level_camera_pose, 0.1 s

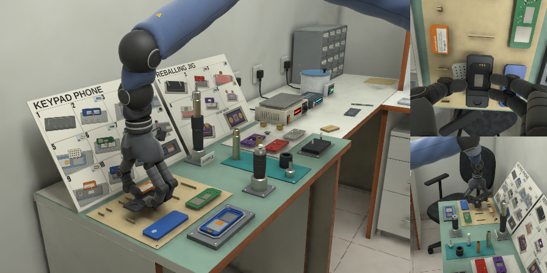R -155 472 844, 1 100 1, 80 0 -60, 39, tips 0 -32 159, 15 29 160, -15 29 160. Camera 508, -1 35 94, 100 3 0
R461618461501600501580500440039t500500500i500500500m500500500

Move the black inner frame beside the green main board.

R468615470501600501580500440024t500503499i500498499m500498499
